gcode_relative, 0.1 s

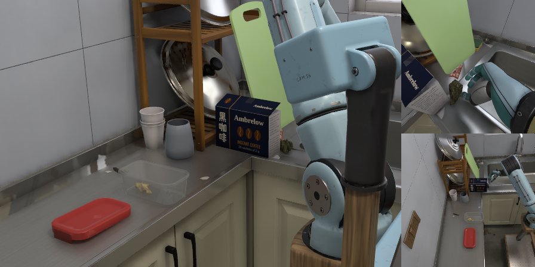R 549 -536 67, 54 19 -82, 34 -94 0, 25, tips 12 28 125, 21 76 126, 4 60 125, -10 43 56, -22 42 51. Camera -47 798 582, 54 -77 -34, -83 -56 -3

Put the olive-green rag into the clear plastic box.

G91 G1 X5.9 Y2.1 Z-8.2 A0.0 B0.0 C2.5 S29.2
M100 (thumb) 3.0 -5.1 0.0
M100 (index) 3.0 -5.8 0.0
M100 (middle) 2.0 9.9 0.0
M100 (ring) 0.1 -3.2 10.2
M100 (little) 0.7 -2.5 9.3
